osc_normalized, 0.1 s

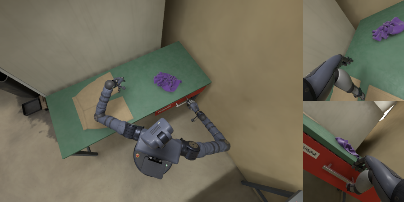R 564 -197 798, 43 43 -79, 55 56 61, 50, tips 15 15 124, 21 79 125, 4 80 125, -12 80 122, -28 82 109. L 432 459 1078, 0 0 -100, -100 0 0, 96, tips 15 12 123, 21 -106 124, 4 -106 125, -13 -107 122, -28 -104 102. Base. Camera -65 38 2183, 37 10 -92, 30 -95 1

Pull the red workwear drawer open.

[0.001, 0.026, -0.018, 0.000, 0.000, 0.000, 0.02, 0.000, 0.019, 0.000, 0.000, -0.008, 0.000, 0.000, -0.006, 0.000, 0.000, 0.000, 0.000, 0.000, -0.008, 0.000, 0.000, 0.000, 0.000, 0.000, 0.000, 0.000, -1.00, 0.000, 0.000, 0.000, 0.000, 0.000, 0.000, 0.000, 0.000, 0.000, 0.000, 0.000, 0.000, 0.000, 0.000, 0.000, 0.000, 0.000, 0.000]
